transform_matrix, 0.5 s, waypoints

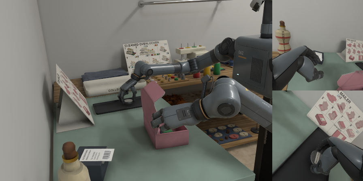R 634 -425 28, 1 -1 -100, 99 12 1, 47, tips 17 14 123, 26 77 124, 6 77 124, -13 40 63. L 650 260 216, 11 -76 -64, -99 -10 -5, 30, tips 17 -24 124, 26 -70 125, 6 -70 125, -13 -40 66. Base. Camera 890 939 581, -21 -92 -33, -97 24 -5
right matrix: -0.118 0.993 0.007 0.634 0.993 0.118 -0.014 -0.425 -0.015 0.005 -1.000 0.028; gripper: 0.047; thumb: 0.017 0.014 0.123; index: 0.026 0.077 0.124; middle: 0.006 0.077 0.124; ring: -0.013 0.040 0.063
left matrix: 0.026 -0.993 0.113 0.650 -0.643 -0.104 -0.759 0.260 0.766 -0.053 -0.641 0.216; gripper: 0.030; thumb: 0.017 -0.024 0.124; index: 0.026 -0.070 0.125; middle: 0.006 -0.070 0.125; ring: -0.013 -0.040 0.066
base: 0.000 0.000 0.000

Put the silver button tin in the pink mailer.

right matrix: -0.048 0.999 0.009 0.605 0.999 0.048 -0.016 -0.375 -0.017 0.008 -1.000 0.108; gripper: 0.032; thumb: 0.018 0.027 0.122; index: 0.025 0.070 0.123; middle: 0.006 0.071 0.123; ring: -0.013 0.040 0.058
left matrix: 0.025 -0.993 0.114 0.649 -0.642 -0.104 -0.759 0.260 0.766 -0.055 -0.641 0.217; thumb: 0.017 -0.023 0.124; ring: -0.013 -0.041 0.066
